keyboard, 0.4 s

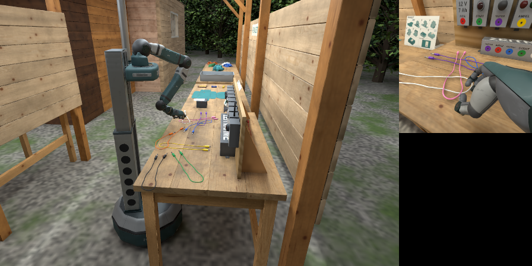R -156 628 1753, 3 77 64, 100 -1 -4, 12, tips 17 28 106, 18 66 107, 6 43 74. Base. Camera 1509, 0 39 92, 100 -1 0

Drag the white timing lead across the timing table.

> a1 w3 x1
